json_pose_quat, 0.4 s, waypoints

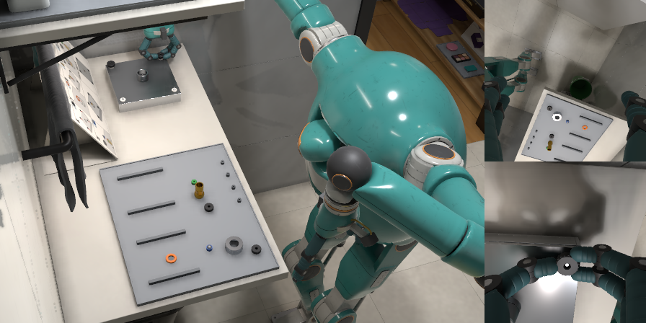R 313 -651 34, -1 0 -100, -100 -1 1, 11, tips 0 -15 128, 12 13 130, -12 13 130. L 339 320 319, -1 0 -100, 96 26 -1, 126, tips 0 75 145, 12 -74 147, -12 -74 147. Base. Camera 849 885 1350, -33 -59 -74, -90 42 6
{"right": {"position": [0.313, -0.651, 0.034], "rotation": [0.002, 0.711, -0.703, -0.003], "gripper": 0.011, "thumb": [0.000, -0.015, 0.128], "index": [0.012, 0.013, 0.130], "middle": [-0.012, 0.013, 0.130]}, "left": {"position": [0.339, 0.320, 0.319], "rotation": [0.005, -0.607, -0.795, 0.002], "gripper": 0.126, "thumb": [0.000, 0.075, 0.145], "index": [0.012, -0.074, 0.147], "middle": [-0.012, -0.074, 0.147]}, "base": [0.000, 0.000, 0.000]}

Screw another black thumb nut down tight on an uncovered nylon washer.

{"right": {"position": [0.312, -0.653, 0.034], "rotation": [0.002, 0.297, -0.955, 0.000], "gripper": 0.000, "thumb": [0.000, -0.002, 0.121], "index": [0.012, 0.003, 0.125], "middle": [-0.012, 0.003, 0.125]}}
